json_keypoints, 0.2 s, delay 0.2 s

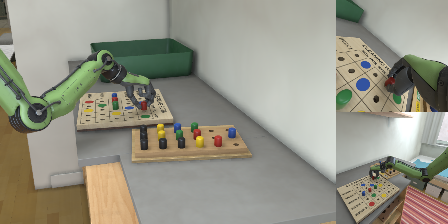R 579 -337 855, 20 -10 -98, 88 -42 22, 15, tips 14 33 124, 23 63 125, 7 62 125, -10 43 56. Base. Camera -363 -1194 1299, 73 58 -35, 62 -79 -1
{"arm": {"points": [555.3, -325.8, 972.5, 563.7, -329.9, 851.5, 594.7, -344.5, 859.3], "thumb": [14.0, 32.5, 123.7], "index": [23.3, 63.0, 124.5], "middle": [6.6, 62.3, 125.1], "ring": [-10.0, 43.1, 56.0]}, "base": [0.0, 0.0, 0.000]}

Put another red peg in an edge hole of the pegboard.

{"arm": {"points": [554.8, -325.5, 969.0, 569.8, -332.6, 849.7, 587.9, -341.1, 854.2], "thumb": [16.0, 41.5, 120.7], "index": [22.6, 58.9, 123.3], "middle": [6.3, 57.5, 123.0], "ring": [-9.9, 43.2, 56.0]}, "base": [-0.1, 0.0, 0.000]}
